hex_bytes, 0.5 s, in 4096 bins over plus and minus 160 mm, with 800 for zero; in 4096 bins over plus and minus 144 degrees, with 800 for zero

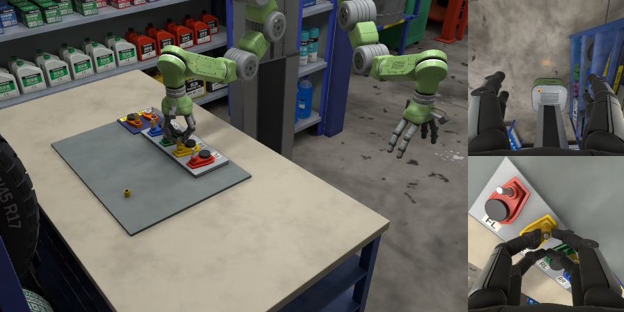R -181 748 1235, 0 100 0, -100 0 4, 12, tips 18 -13 146, 18 15 146, -18 6 144, -18 -7 144. L 533 749 1176, 0 100 0, -86 0 -51, 126, tips 18 74 147, 18 -74 147, -18 -74 147, -18 74 147. Base. Camera 826, -1 55 83, 100 1 0

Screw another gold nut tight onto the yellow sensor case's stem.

8498AD7FD801804540CB27FF7A780580086880880089381F80078781F800800800800800800000800800800800800800800800800800800800800800800
